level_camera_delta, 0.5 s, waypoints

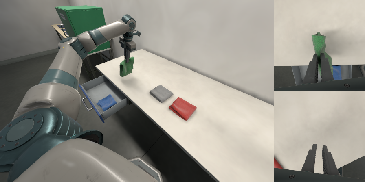R 591 367 106, 0 100 0, 6 0 -100, 18. L -84 364 699, -14 98 15, 66 21 -72, 9. Base. Head 32 46. Camera 1369, 0 72 69, 100 0 0

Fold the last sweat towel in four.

R500500500500500500500 L485504510505500504496
